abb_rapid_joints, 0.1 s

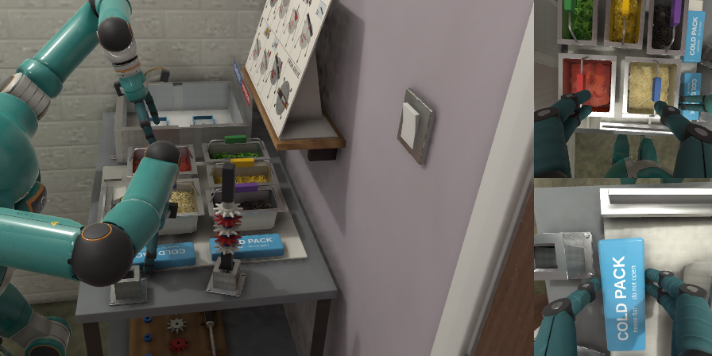R joints 113 53 -72 112 -76 93 165, 406 -72 869, -18 -4 -98, -17 99 -1, 60, tips 0 -39 148, 12 38 148, -12 38 148. L joints 154 80 -88 129 -66 90 -2, 395 165 1051, 27 4 -96, 13 -99 0, 88, tips 0 53 146, 12 -52 147, -12 -52 147. Torso joints 373. Base. Camera 571 -1018 1631, 7 86 -51, 100 -5 5
T_ROB_R: MoveAbsJ [112.5,52.5,-72.5,111.8,-75.7,93.2,165.0], vmax, fine, tool0;
T_ROB_R: g_MoveTo 59.7;
T_ROB_R: Set_thumb [0.0,-38.7,148.3];
T_ROB_R: Set_index [11.5,38.0,147.7];
T_ROB_R: Set_middle [-11.5,38.3,147.5];
T_ROB_L: MoveAbsJ [154.2,79.9,-88.4,129.2,-66.2,89.5,-2.2], vmax, fine, tool0;
T_ROB_L: g_MoveTo 87.5;
T_ROB_L: Set_thumb [0.0,52.6,145.7];
T_ROB_L: Set_index [11.5,-52.0,147.0];
T_ROB_L: Set_middle [-11.5,-52.1,146.9];
Set_torso [373.4];
Set_base [0.0,0.0,0.0];

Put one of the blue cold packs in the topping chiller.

T_ROB_R: MoveAbsJ [112.4,52.9,-72.3,112.1,-75.7,92.9,165.0], vmax, fine, tool0;
T_ROB_R: g_MoveTo 82.4;
T_ROB_R: Set_thumb [0.0,-50.1,145.2];
T_ROB_R: Set_index [11.5,49.2,146.6];
T_ROB_R: Set_middle [-11.5,49.5,146.5];
T_ROB_L: MoveAbsJ [154.2,79.9,-88.4,129.2,-66.3,89.5,-2.2], vmax, fine, tool0;
T_ROB_L: g_MoveTo 88.0;
T_ROB_L: Set_thumb [0.0,53.5,146.3];
T_ROB_L: Set_index [11.5,-52.3,147.0];
T_ROB_L: Set_middle [-11.5,-52.4,146.9];
